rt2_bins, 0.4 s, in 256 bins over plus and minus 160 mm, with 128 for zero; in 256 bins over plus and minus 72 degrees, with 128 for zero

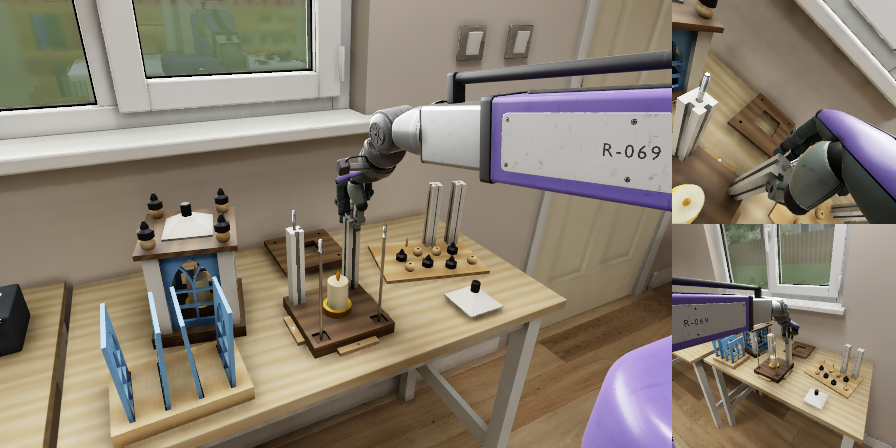R 714 101 180, -1 -1 -100, 100 9 -1, 23, tips 15 28 122, 24 66 123, 6 66 123, -8 29 65, -18 31 57. Base. Camera 20 427 550, 82 -35 -44, -38 -92 1

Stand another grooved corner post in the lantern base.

0 128 128 152 128 128 128 169 128 123 128 128 133 128 128 133 128 129 128 129 127 128 128 128 128 128
